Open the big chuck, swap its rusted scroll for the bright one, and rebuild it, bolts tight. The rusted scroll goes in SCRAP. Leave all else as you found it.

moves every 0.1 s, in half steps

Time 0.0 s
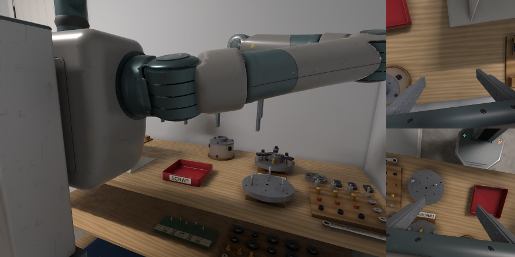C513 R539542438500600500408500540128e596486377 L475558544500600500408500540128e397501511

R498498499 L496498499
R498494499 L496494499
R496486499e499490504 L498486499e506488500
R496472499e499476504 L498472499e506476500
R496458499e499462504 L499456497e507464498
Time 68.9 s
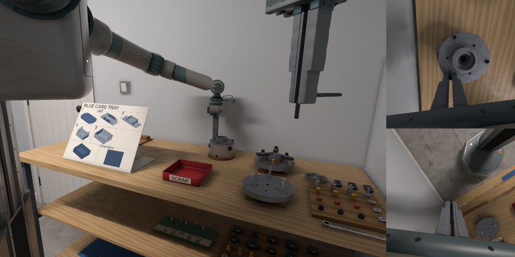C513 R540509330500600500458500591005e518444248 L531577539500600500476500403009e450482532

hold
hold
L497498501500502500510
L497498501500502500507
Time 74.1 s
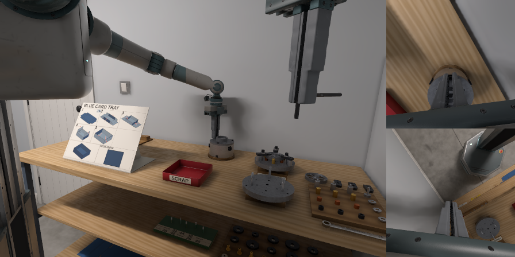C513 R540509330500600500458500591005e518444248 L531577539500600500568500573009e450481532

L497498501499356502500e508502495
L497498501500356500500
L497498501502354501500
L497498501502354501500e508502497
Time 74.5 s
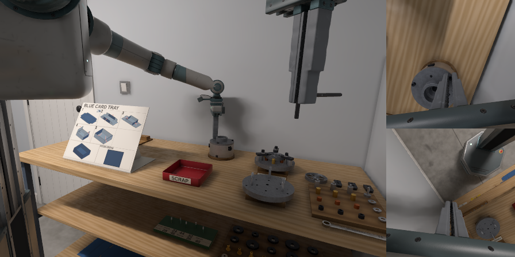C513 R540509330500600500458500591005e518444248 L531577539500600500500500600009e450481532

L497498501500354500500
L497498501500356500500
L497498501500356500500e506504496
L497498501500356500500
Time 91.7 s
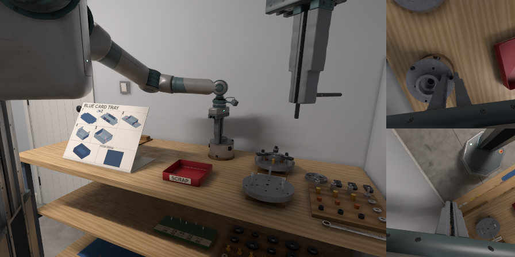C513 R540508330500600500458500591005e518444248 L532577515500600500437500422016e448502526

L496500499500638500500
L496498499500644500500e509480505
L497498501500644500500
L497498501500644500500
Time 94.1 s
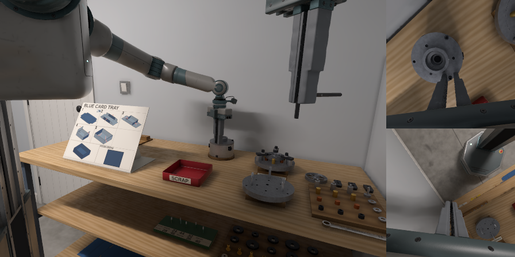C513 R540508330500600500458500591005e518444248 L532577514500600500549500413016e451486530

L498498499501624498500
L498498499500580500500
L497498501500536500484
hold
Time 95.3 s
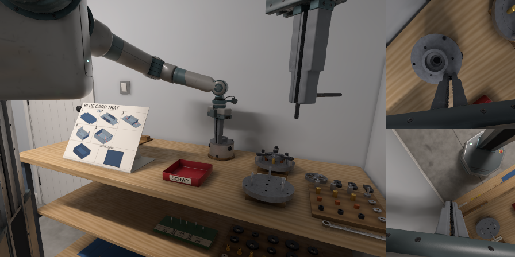C513 R540509330500600500458500591005e518444248 L532577515500600500562500422009e451487530

L497498497500354500500
L497498497500354500500
L499498497500356500500
L499498497498356499500e507512494
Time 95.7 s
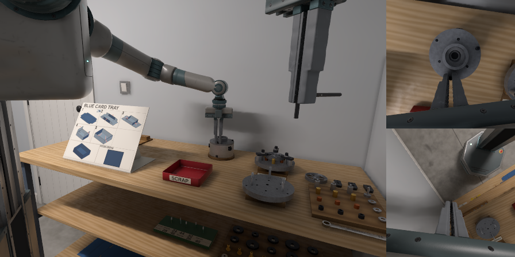C513 R540508330500600500458500591005e518444248 L532577515500600501600500495009e450489530

L499498497498356499500
L499498497498354499500
L499498497500354500500
L501498498500354500500e505514493
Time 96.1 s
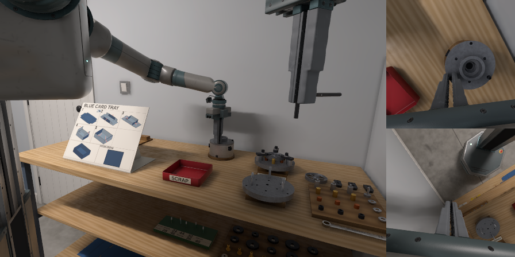C513 R540508330500600500458500591005e518444248 L532577515500600500569500572009e449491529

L501498498500356500500
L501498498500356500500
L501498498501356498500
L501498498501354498500e500514494
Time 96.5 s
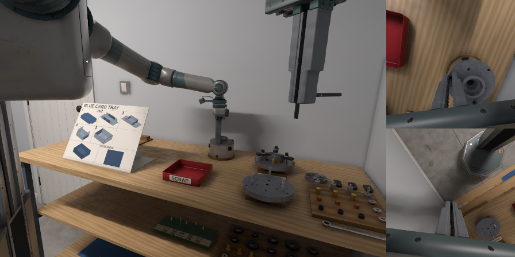C513 R540508330500600500458500591005e518444248 L532577514499600500492500600009e449493529

L503498499501354498500
L502498501501354498500
L502498501501356498500
L502498501501356498500e503516493
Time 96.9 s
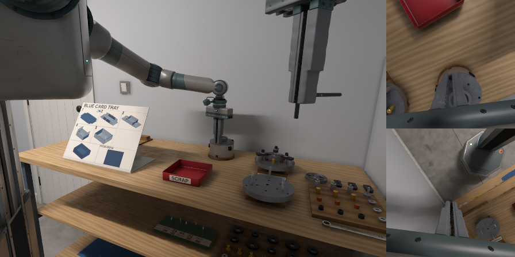C513 R540509330500600500458500591005e518444248 L532577514499600500419499559009e449496528

L500498500501356498500
L499498502501354498500
L499498502501354498500
L499498502500354500500e502520490
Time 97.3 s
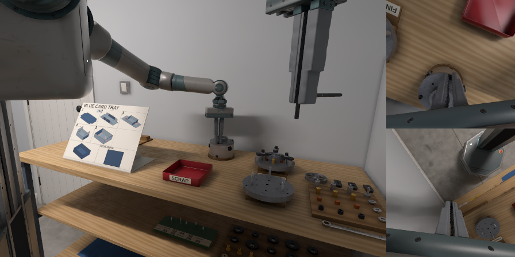C513 R540509330500600500458500591005e518444248 L532577514499600500402499478009e448499527

L499498502500356500500
L497498501500366500500
L497498501501406498500
hold
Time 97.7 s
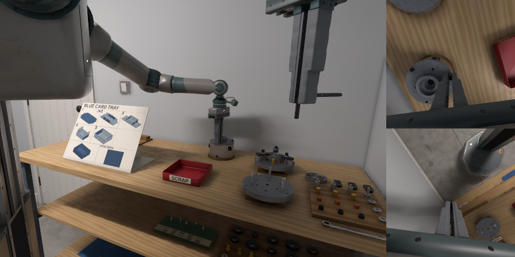C513 R540509330500600500458500591005e518444248 L532577514500600500445500416009e448503526

hold
hold
hold
L497498501500500500510
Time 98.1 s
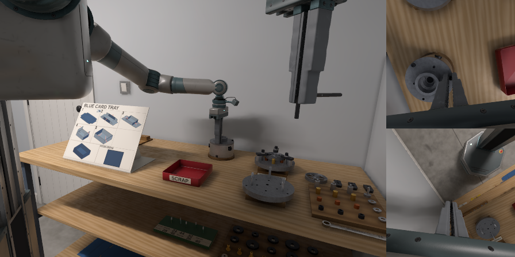C513 R540509330500600500458500591005e518444248 L532577514500600500451500413009e447503526

L497498501500500500507
hold
L498498499
L498498499500510500500
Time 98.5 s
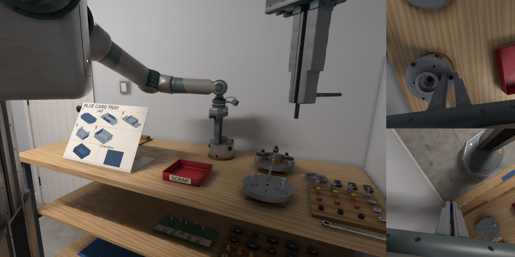C513 R540508330500600500458500591005e518444248 L532577515500600500451500413016e447503526

L498500499500552500500e508488501
L498500499500598500500
L498500499500630500500
L496498499500640500500
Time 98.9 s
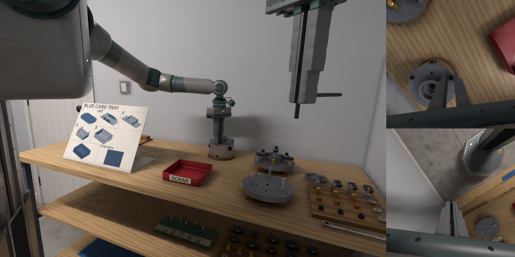C513 R540509330500600500458500591005e518444248 L532577514500600500418500442016e448501526

L498498499500644500500e509478505
L497498501500644500500
L497498501500646500500
L498498499500644500500
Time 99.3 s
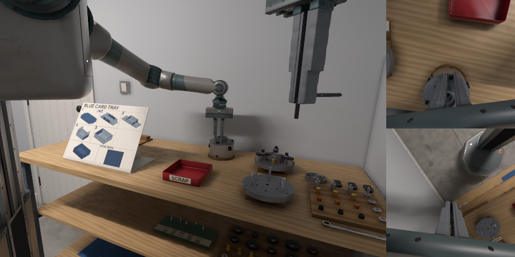C513 R540509330500600500458500591005e518444248 L532577515500600500403500523016e449497528

L496498499500646500500
L498498499500644500500e507480503
L498498499500646500500
L498498499500644500500
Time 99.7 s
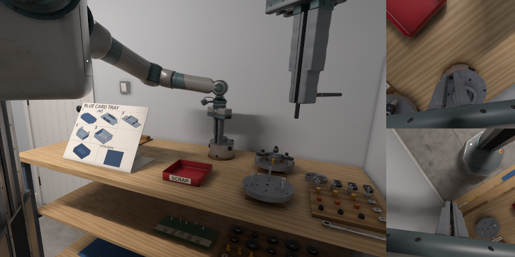C513 R540508330500600500458500591005e518444248 L532577514500600500453500588016e449494528

L498498499500646500500
L497498501498644499500
L497498501500646500500e508484501
L497498501500644500500
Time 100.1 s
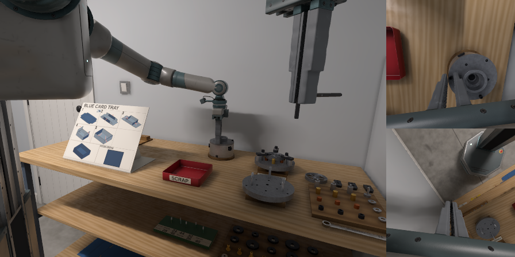C513 R540509330500600500458500591005e518444248 L532577514500600500536500593016e449492529

L498496499500646500500
L498498499500644500500
L498498499500646500500e506488500
L498498499500644500500
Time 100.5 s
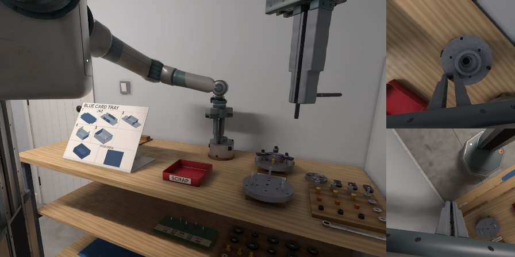C513 R540509330500600500458500591005e518444248 L532577514500600500590500544016e450490529

L498498499500646500500
L497498501500644500500e509488499
L498498499498646499500
L497498501498644499500
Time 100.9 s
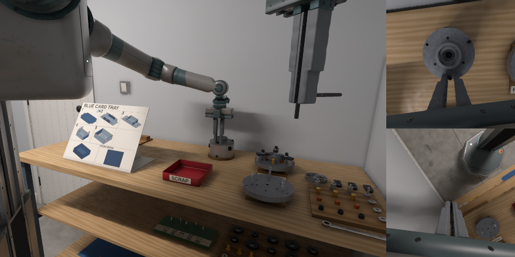C513 R540509330500600500458500591005e518444248 L532577514500600500588500452016e451488530

L496498499498644499500e509488499
L496498500501644498500
L498498499501642498500
L498498499500608500500
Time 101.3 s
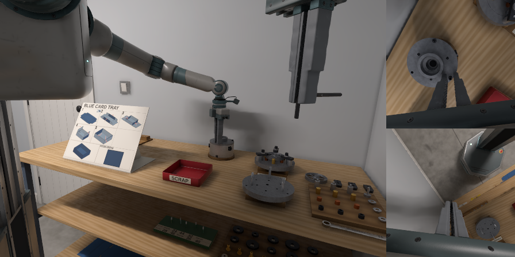C513 R540509330500600500458500591005e518444248 L532577514500600500522500402016e451486530

L498498499500562500484
hold
hold
hold
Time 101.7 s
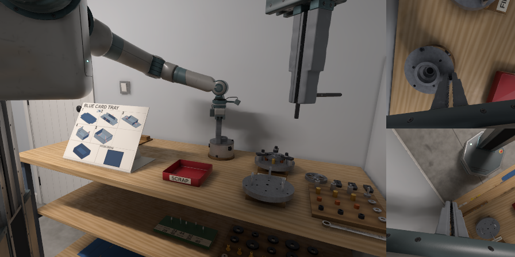C513 R540509330500600500458500591005e518444248 L532577514500600500495500400009e451485530

L496498499500496500500
L496498499500460500500
L498498499500416500500e506504496
L498498499500378500500
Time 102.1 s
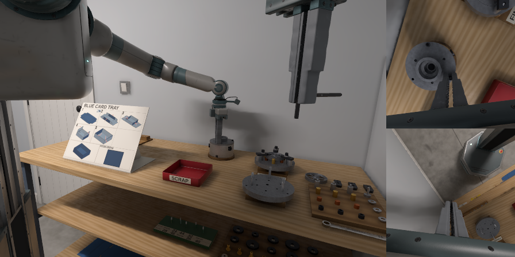C513 R540509330500600500458500591005e518444248 L532577515500600500523500403009e451486530

L496498499500360500500
L496498499500356500500
L496498499500356500500e501510496
L499498497500356500500
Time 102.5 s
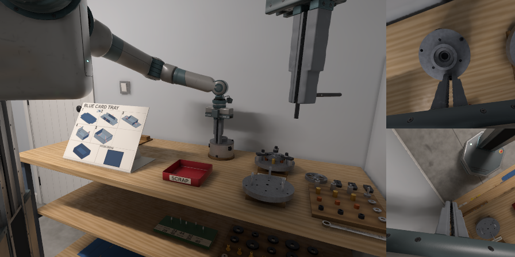C513 R540509330500600499458500591005e518444248 L532577515500600500588500452009e451487530

L499498497500354500500
L499498497500354500500
L499498497500354500500e502512494
L499498497500356500500
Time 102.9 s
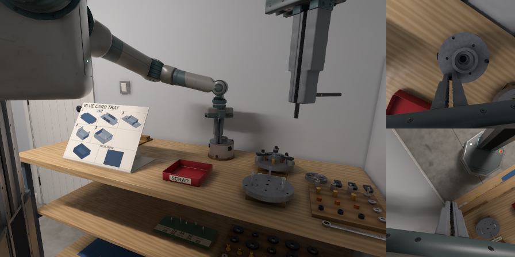C513 R540508330500600500458500591005e518444248 L532577515500600500597500525009e450489530

L499498497500356500500
L501498498500356500500
L501498498500354500500e502512494
L501498498501354498500
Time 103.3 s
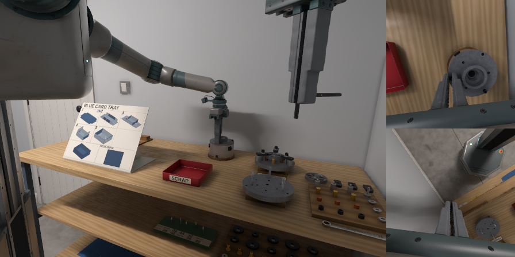C513 R540509330500600500458500591005e518444248 L532577515499600500535500594009e450492529

L501498498501354498500
L501498498501356498500
L501498498501356498500
L500498500501356498500e505514493
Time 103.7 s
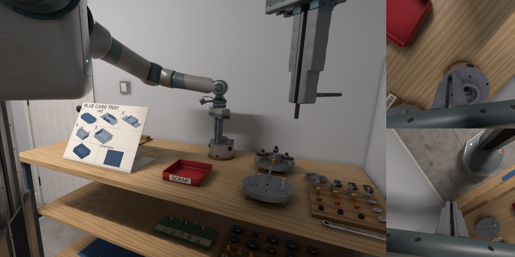C513 R540509330500600500458500591005e518444248 L532577514499600500462499593009e449494528

L500498500500354500500
L500498500500354500500
L500498500501354498500
L500498500501356498500e501518492
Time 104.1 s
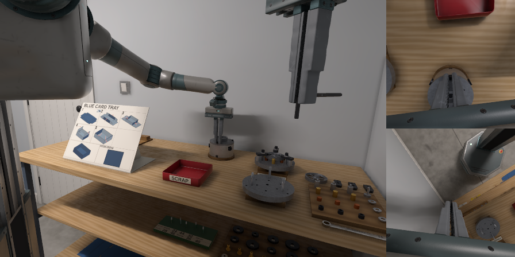C513 R540509330500600500458500591005e518444248 L532577514499600500402499522009e449497528

L499498502501356498500
L499498502500356500500
L499498502500354500500
L499498502500354500500e501518492
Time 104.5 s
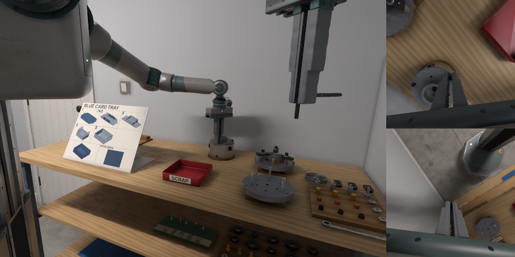C513 R540509330500600500458500591005e518444248 L532577514499600500419499441009e448500526

L497498501501380498500
L497498501501426498500
hold
hold
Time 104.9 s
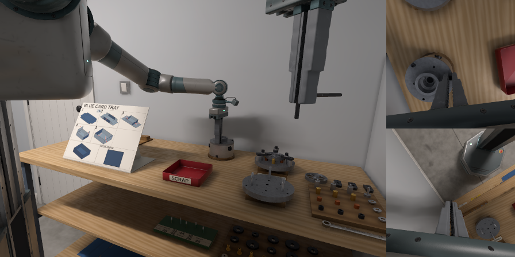C513 R540509330500600500458500591005e518444248 L532577514500600500451500413009e447502526

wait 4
L495498502
hold
hold
L494498504502500501510
L494498504502500501507
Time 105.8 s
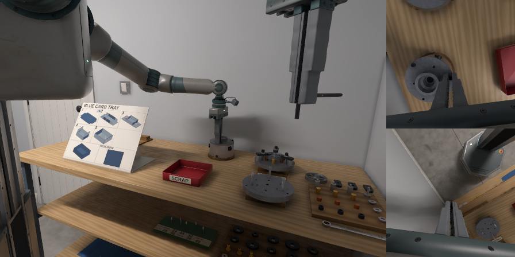C513 R540509330500600500458500591005e518444248 L532577514500600500451500413018e447502526

hold
hold
L499500497500522500500
L499500497500566500500
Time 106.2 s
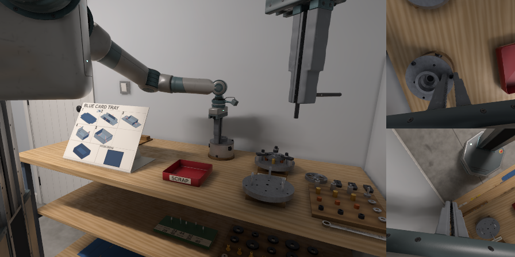C513 R540508330500600500458500591005e518444248 L532577515500600500449500414015e447502526

L498500499500608500500
L497500501500634500500e511480504
L497498501500642500500
L498498499500644500500
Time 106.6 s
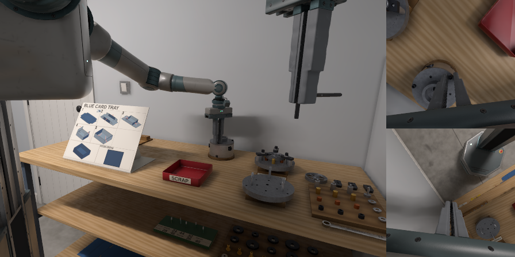C513 R540509330500600500458500591005e518444248 L532577515500600500406500466016e448499527

L498498499500644500500
L498498499500646500500e512482502
L498498499500646500500
L498498499499646502500
